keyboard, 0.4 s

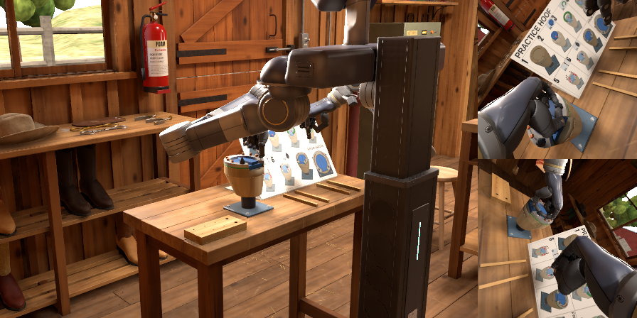R 238 376 1761, -17 97 19, -98 -16 -6, 0, tips 21 44 80, 17 48 125, 7 44 74, -10 40 66, -22 39 60. L 64 422 1650, 0 100 0, 16 0 -99, 3, tips 18 -33 106, 18 -58 108, 7 -45 63, -10 -43 56, -22 -42 51. Base. Camera 1394, 0 25 97, 100 1 0

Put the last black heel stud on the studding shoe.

L> d1 f2 w1 e33 x3
